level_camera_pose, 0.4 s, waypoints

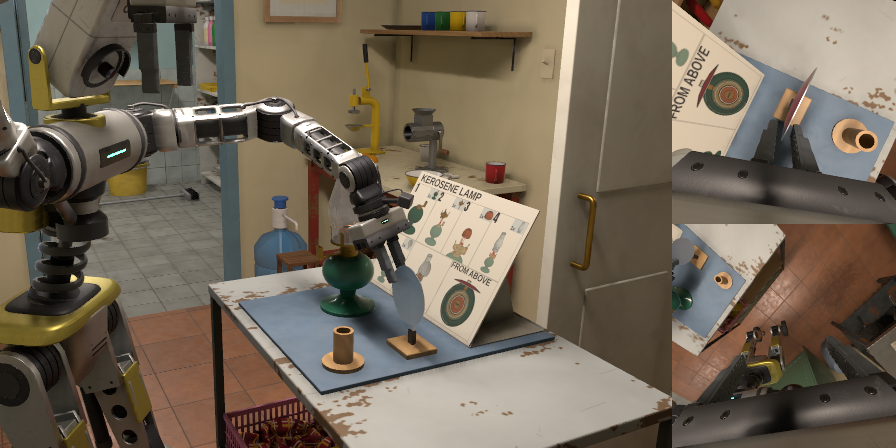R -221 72 946, 0 100 0, -15 0 -99, 110. L 124 465 1283, 38 91 -18, -75 18 -63, 20. Base. Camera 618, 0 27 96, 100 -1 0
R445518486500600500485500401110 L531616571538591482425518437020 B500500500

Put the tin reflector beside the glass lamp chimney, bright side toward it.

L531616571538591482425518437000
